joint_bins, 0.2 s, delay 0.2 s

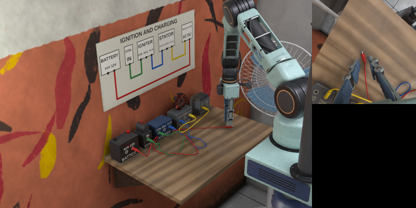R joints 18 53 -20 96 27 37 76, 470 -279 46, 0 0 -100, -79 62 0, 27. Torso joints 412. Base. Camera -481 1093 986, 63 -62 -46, -72 -70 -5

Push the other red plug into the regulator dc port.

128 131 128 127 128 128 128 0 128 128 128 128
